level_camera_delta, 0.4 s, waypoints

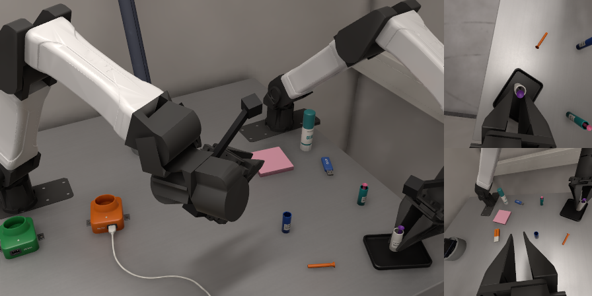R 48 473 624, 52 56 64, 74 9 -67, 21. L 288 604 571, -41 89 -21, -44 0 90, 15. Camera 1495, 0 58 81, 100 1 0

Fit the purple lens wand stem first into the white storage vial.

R500500500500500500500 L501520502502500499498
